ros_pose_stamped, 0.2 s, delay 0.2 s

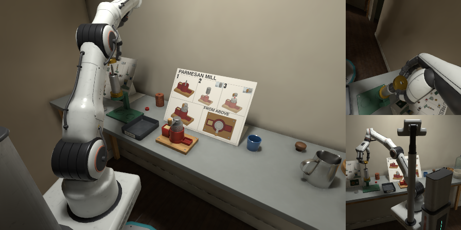R 616 189 1159, -1 0 -100, -32 95 1, 50, tips 21 30 176, 34 101 178, 9 102 178, -14 61 79, -31 60 72. Base. Camera -266 -343 1388, 84 20 -51, 22 -98 -1
pose: {position: {x: 0.6160, y: 0.1889, z: 1.1590}, orientation: {x: 0.163, y: -0.987, z: -0.003, w: 0.003}}
gripper: {position: 0.0496}
thumb: {thumb_x: 0.0214, thumb_y: 0.0301, thumb_z: 0.1765}
index: {index_x: 0.0342, index_y: 0.1005, index_z: 0.1783}
middle: {middle_x: 0.0093, middle_y: 0.1015, middle_z: 0.1782}
ring: {ring_x: -0.0140, ring_y: 0.0609, ring_z: 0.0794}
little: {little_x: -0.0311, little_y: 0.0596, little_z: 0.0721}
base: {forward: 0.0000, left: 0.0000, turn_left: 0.000}

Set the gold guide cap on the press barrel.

pose: {position: {x: 0.6160, y: 0.1889, z: 1.1496}, orientation: {x: 0.163, y: -0.987, z: -0.002, w: 0.002}}
gripper: {position: 0.0346}
thumb: {thumb_x: 0.0230, thumb_y: 0.0512, thumb_z: 0.1718}
index: {index_x: 0.0325, index_y: 0.0892, index_z: 0.1761}
middle: {middle_x: 0.0093, middle_y: 0.0923, middle_z: 0.1758}
ring: {ring_x: -0.0142, ring_y: 0.0613, ring_z: 0.0791}
little: {little_x: -0.0305, little_y: 0.0596, little_z: 0.0721}
